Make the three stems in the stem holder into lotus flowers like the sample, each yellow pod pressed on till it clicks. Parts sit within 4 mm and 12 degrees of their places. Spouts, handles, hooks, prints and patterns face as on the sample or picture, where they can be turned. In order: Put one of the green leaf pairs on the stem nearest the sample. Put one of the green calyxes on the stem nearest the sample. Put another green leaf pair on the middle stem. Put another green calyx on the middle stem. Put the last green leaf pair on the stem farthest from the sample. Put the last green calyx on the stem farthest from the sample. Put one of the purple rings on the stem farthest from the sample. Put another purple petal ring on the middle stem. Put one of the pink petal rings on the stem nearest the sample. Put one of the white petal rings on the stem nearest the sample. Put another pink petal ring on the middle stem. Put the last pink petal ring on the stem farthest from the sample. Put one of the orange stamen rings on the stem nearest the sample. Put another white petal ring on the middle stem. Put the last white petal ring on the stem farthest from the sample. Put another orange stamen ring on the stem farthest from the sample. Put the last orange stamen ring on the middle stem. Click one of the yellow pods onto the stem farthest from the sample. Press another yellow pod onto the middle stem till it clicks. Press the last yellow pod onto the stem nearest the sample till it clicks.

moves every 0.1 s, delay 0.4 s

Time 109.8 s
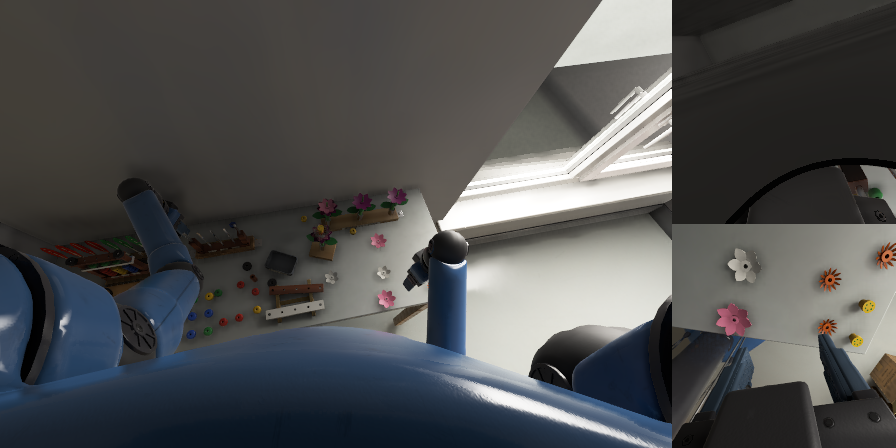C561 R560688306500600500585500553071e555649229 L370699349499600500596501472037e419637285 E503562

L549484505
L550486505
L550487506
L550488506499501500500
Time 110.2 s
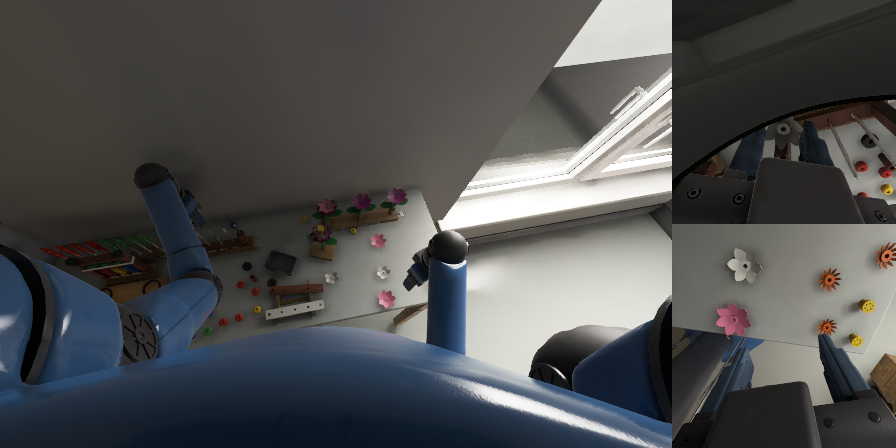C561 R560688306500600500585500553071e555649229 L392686352499600501596501471037e431642282 E503562

L549490506500501500500
L550491506503500500500
L550492506504500499500
L550492506503501499500
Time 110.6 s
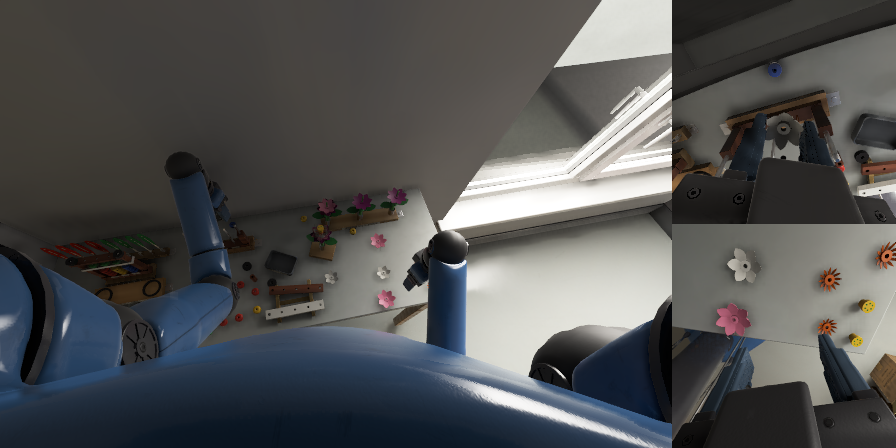C561 R560688306500600500585500553071e555649229 L414680354499600500596501471037e439643281 E503562

L550492507502501499500
L551493507502500499500
L551495506
L550495506
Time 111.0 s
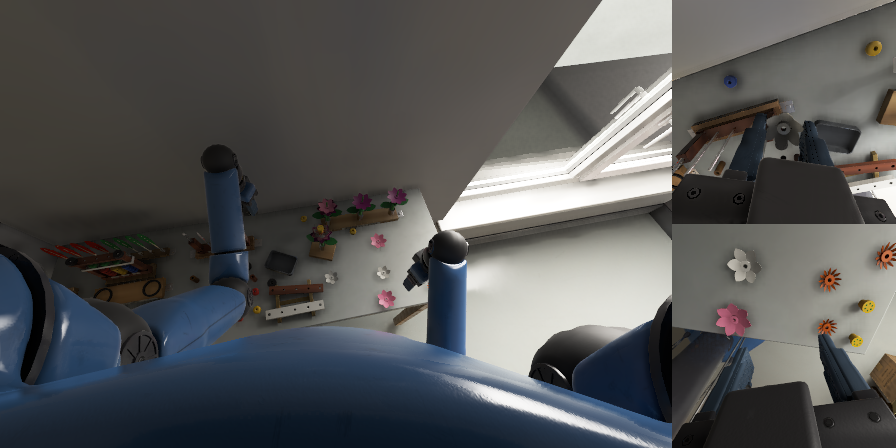C561 R560688306500600500585500553071e555649229 L436676357499600504595502470037e446644280 E503562

L550496506500501498500
L551496505499501498500
L549497504497500499500
L546498505497500500500
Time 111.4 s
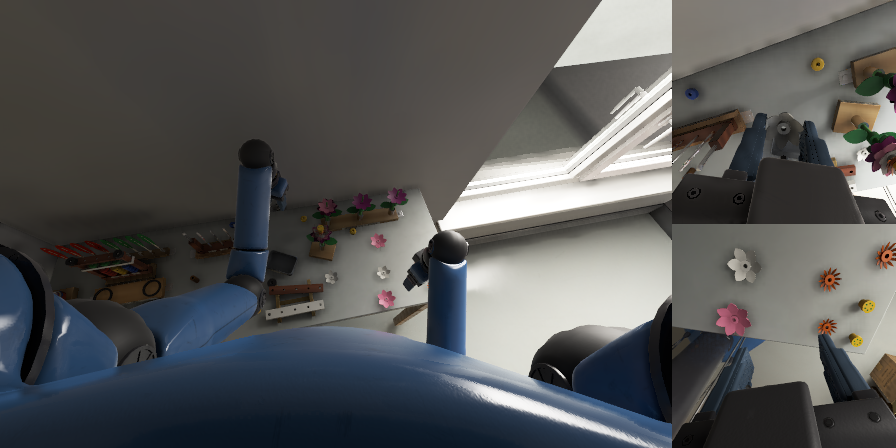C561 R560688306500600500585500553071e555649229 L459674360499600506595502470037e453643283 E503562

L539499504497501501500
L529499502
L517499501498500500500
hold
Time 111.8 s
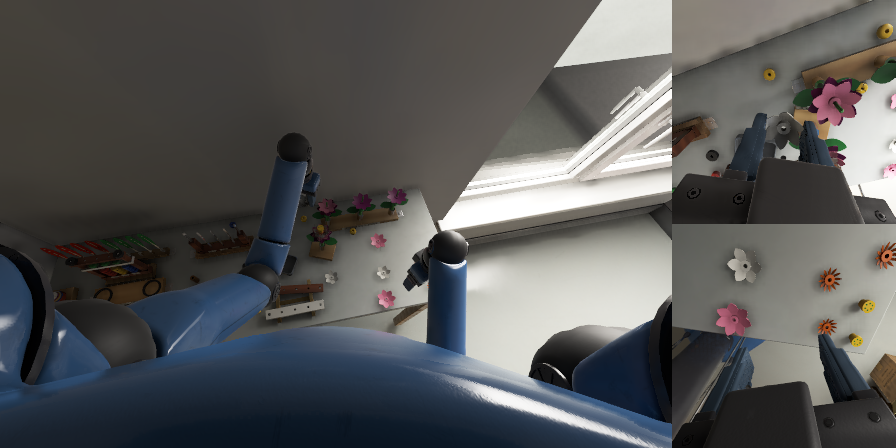C561 R560688306500600500585500553071e555649229 L479672363501600504595500470037e459640288 E503562

hold
hold
L500500500
hold
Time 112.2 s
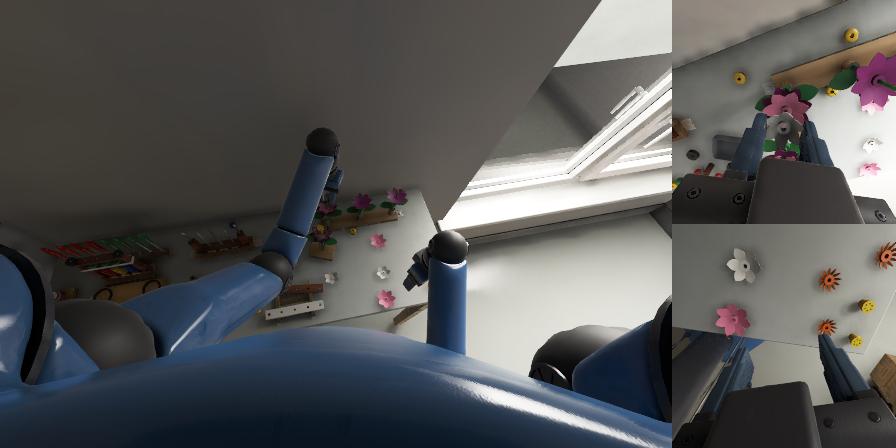C562 R560688306500600500585500553071e555649228 L492672364499600500595501469037e465636292 E503562

L501501499
L500502498501502500500
L500504498
L500507499500501499500
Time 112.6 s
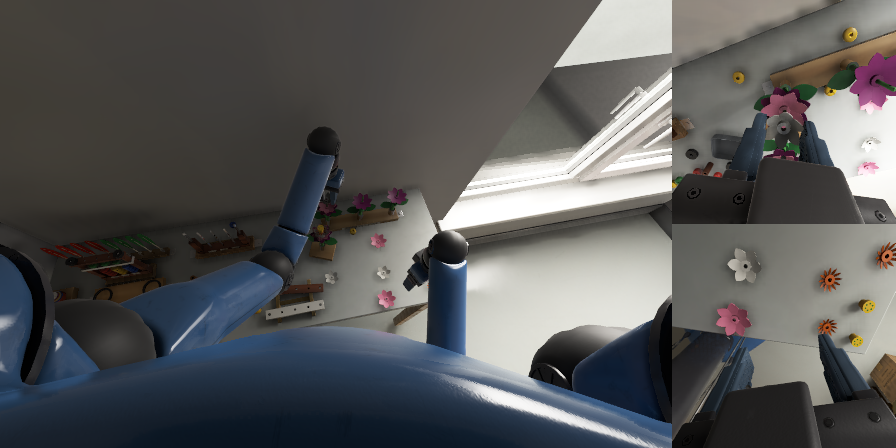C561 R560688306500600500585500553071e555649229 L493672364500600500595500469037e466636293 E503562

L500512500
L500518500
L500516500
L500507500
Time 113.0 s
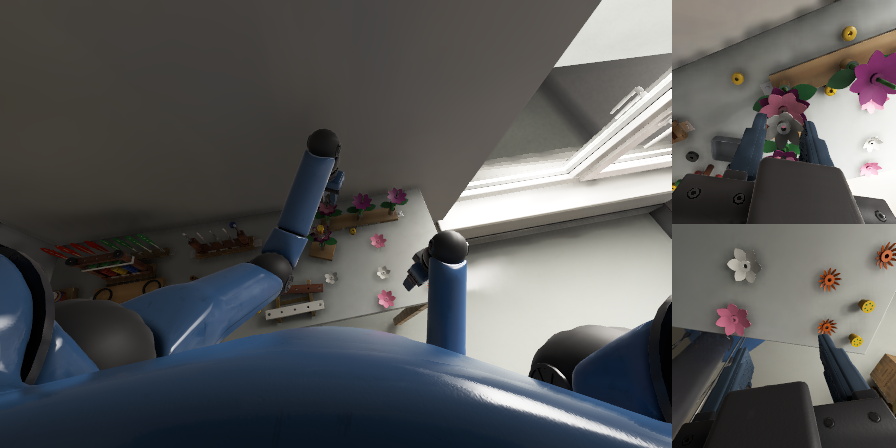C561 R560688306500600500585500553071e555649229 L493673364500600501595500467037e465637292 E503562

hold
hold
hold
hold
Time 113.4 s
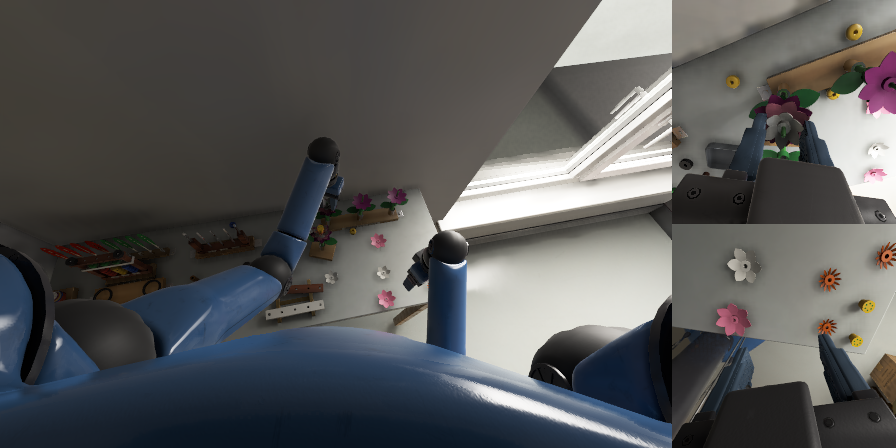C562 R560688306500600500585500553071e555649229 L493680364500600500594500467037e465638290 E503562

L500500501500501500500
hold
hold
hold
L500499500500500500527
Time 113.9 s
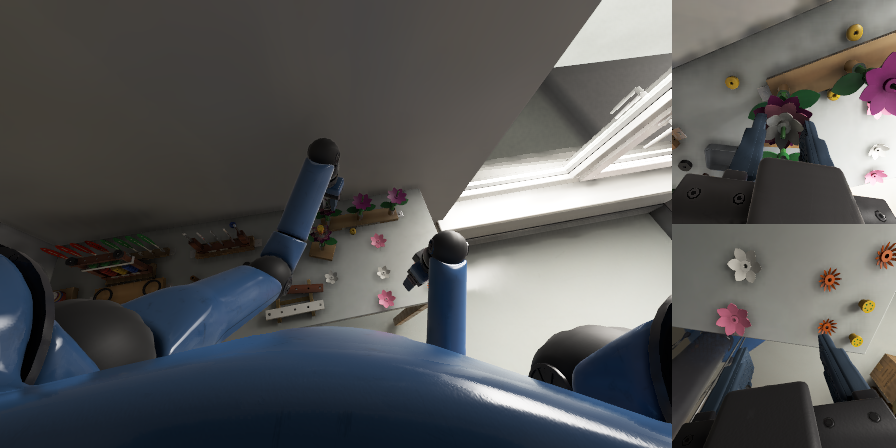C561 R560688306500600500585500553071e555649229 L493680364500600500594500467037e465638290 E503562

hold
hold
hold
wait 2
L502494499500499500500
